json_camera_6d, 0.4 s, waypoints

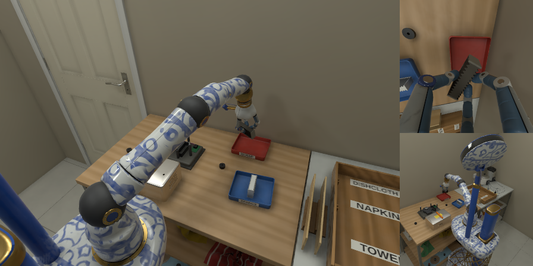R 219 -26 1121, 22 65 73, 77 -57 28, 22, tips 0 -24 147, 13 11 144, -13 11 143. Base. Camera 828, -5 -80 -60
{"arm": {"position": [0.219, -0.026, 1.121], "rotation": [-0.602, -0.499, 0.623, 0.769, -0.573, 0.284], "gripper": 0.022, "thumb": [0.000, -0.024, 0.147], "index": [0.013, 0.011, 0.144], "middle": [-0.013, 0.011, 0.143]}, "base": [0.000, 0.000, 0.000]}

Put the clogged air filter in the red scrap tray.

{"arm": {"position": [0.243, 0.024, 1.161], "rotation": [-0.736, -0.383, 0.558, 0.629, -0.692, 0.355], "gripper": 0.007, "thumb": [0.000, -0.011, 0.141], "index": [0.009, 0.003, 0.141], "middle": [-0.007, 0.004, 0.140]}, "base": [0.000, 0.000, 0.000]}
